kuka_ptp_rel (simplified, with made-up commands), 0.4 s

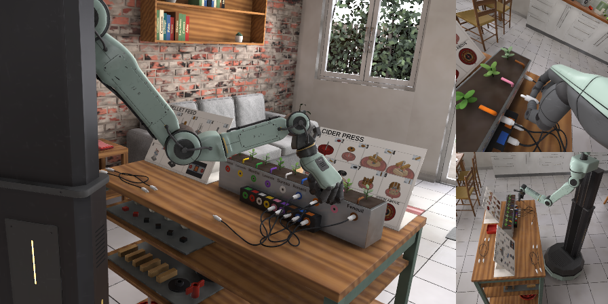R joints 65 31 75 -17 -83 64, 335 -637 979, 29 2 -96, -56 -81 -19, 0, tips 22 43 128, 26 67 130, 8 54 76, -14 52 67. Torso joints 767. Base. Camera -909 -567 1468, 94 18 -28, 20 -98 5

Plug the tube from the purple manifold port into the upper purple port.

PTP_REL {A1 0.10, A2 2.11, A3 -9.97, A4 -0.87, A5 6.93, A6 4.02}
